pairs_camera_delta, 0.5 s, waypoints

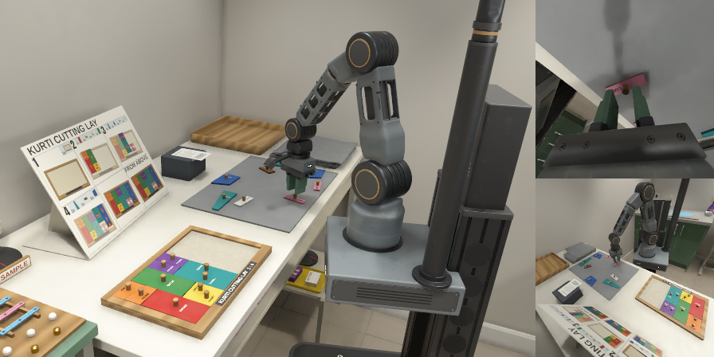R 88 27 1483, -5 92 38, -66 -32 68, 25. Base. Camera 651, 5 -92 -39

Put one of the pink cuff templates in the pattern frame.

position x=-3 y=+17 z=+9 rotation rx=+0.7 ry=+0.2 rz=-0.3
